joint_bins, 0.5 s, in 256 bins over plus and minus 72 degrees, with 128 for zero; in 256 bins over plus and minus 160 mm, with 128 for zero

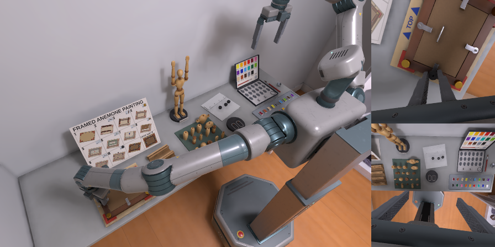R joints 138 18 -93 94 -43 99 -102, 442 -22 601, 0 0 -100, 0 -100 0, 128. L joints 11 89 -46 50 113 -64 -96, 298 907 52, 0 0 -100, -78 -63 0, 24. Torso joints 689. Base. Camera -229 780 1132, 56 -33 -76, -46 -89 5

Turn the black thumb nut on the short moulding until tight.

128 128 128 128 128 128 128 255 125 129 129 129 129 130 44 0 128 128 128 128
